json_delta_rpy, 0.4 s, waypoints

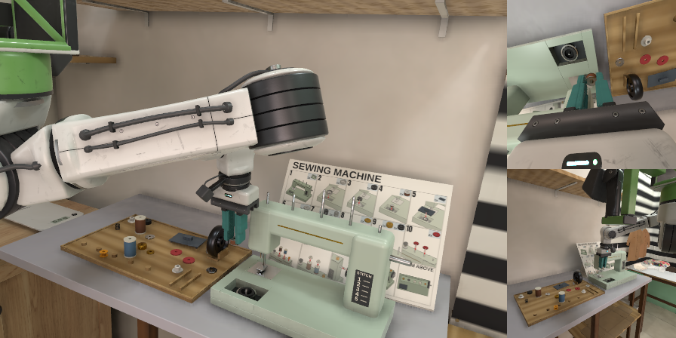R 777 -40 148, 9 2 -100, -12 99 0, 20. Base. Camera 126 -556 540, 78 57 -27, 60 -79 6

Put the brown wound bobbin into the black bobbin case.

{"arm": {"position": {"x": -15.9, "y": -53.9, "z": -52.5}, "rotation": {"roll": -0.2, "pitch": 0.7, "yaw": 0.5}, "grip": 0.10}, "base": {"forward": -0.1, "left": 0.0, "turn_left": 0.0}}
